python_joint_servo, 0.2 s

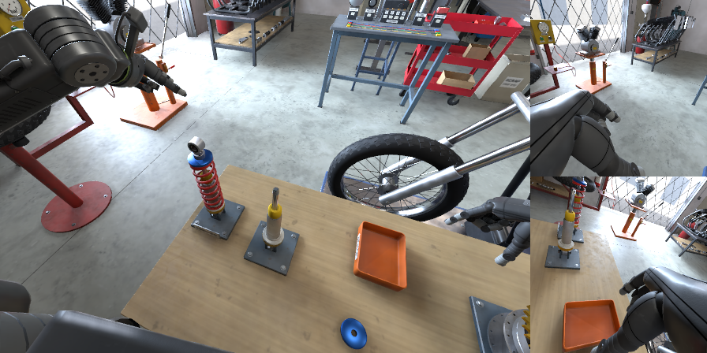R joints 134 101 -126 121 -67 69 163, 368 -323 255, -18 20 -96, 74 67 0, 51, tips 12 -4 105, 12 83 105, 5 37 63, -8 34 55, -18 33 50. L joints 96 76 -74 122 59 -75 112, 537 301 400, 52 -45 -73, -66 -75 0, 43, tips 13 0 104, 13 -75 107, 5 -36 62, -8 -34 55, -18 -33 50. Torso joints 747. Base. Camera 129 15 615, 65 13 -75, 20 -98 0
right.servo_j([2.332, 1.757, -2.194, 2.116, -1.168, 1.202, 2.852])
right.gripper.move(0.051)
right.move_thumb(0.012, -0.004, 0.105)
right.move_index(0.012, 0.083, 0.105)
right.move_middle(0.005, 0.037, 0.063)
right.move_ring(-0.008, 0.034, 0.055)
right.move_little(-0.018, 0.033, 0.050)
left.servo_j([1.676, 1.325, -1.288, 2.132, 1.038, -1.300, 1.947])
left.gripper.move(0.043)
left.move_thumb(0.013, 0.000, 0.104)
left.move_index(0.013, -0.075, 0.107)
left.move_middle(0.005, -0.036, 0.062)
left.move_ring(-0.008, -0.034, 0.055)
left.move_little(-0.018, -0.033, 0.050)
torso.move(0.747)
base.move(0.000, 0.000, 0.000)

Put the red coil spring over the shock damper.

right.servo_j([2.180, 1.895, -1.983, 2.062, -1.217, 1.301, 2.700])
right.move_index(0.013, 0.083, 0.105)
left.servo_j([1.677, 1.323, -1.287, 2.131, 1.039, -1.303, 1.946])
left.move_thumb(0.012, 0.000, 0.104)
left.move_index(0.013, -0.079, 0.105)
left.move_ring(-0.009, -0.034, 0.055)
